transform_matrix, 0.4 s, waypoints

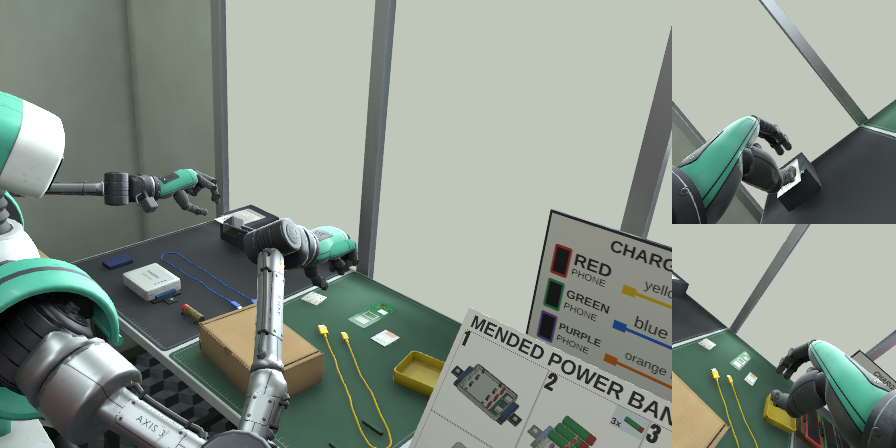R 527 -207 231, 40 12 -91, 88 23 42, 24, tips 15 27 124, 24 66 125, 6 66 126, -10 40 66, -21 39 60. L 584 302 175, 67 -2 -74, -74 5 -67, 24, tips 15 -28 124, 23 -66 126, 6 -66 125, -10 -40 66, -21 -39 60. Base. Camera -111 -930 751, 61 68 -40, 76 -65 5
right matrix: -0.260 0.877 0.405 0.527 0.966 0.233 0.115 -0.207 0.007 0.421 -0.907 0.231; gripper: 0.024; thumb: 0.015 0.027 0.124; index: 0.024 0.066 0.125; middle: 0.006 0.066 0.126; ring: -0.010 0.040 0.066; little: -0.021 0.039 0.060
left matrix: -0.054 -0.739 0.671 0.584 -0.998 0.055 -0.020 0.302 -0.022 -0.671 -0.741 0.175; gripper: 0.024; thumb: 0.015 -0.028 0.124; index: 0.023 -0.066 0.126; middle: 0.006 -0.066 0.125; ring: -0.010 -0.040 0.066; little: -0.021 -0.039 0.060
base: 0.000 0.000 0.000

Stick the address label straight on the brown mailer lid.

right matrix: -0.259 0.877 0.405 0.528 0.966 0.233 0.115 -0.206 0.006 0.421 -0.907 0.231; index: 0.024 0.067 0.125; middle: 0.007 0.066 0.126; ring: -0.011 0.040 0.066
left matrix: 0.095 -0.566 0.819 0.626 -0.995 -0.052 0.079 0.369 -0.002 -0.823 -0.569 0.116; thumb: 0.015 -0.027 0.124; index: 0.024 -0.066 0.125; middle: 0.006 -0.067 0.125; ring: -0.010 -0.041 0.065
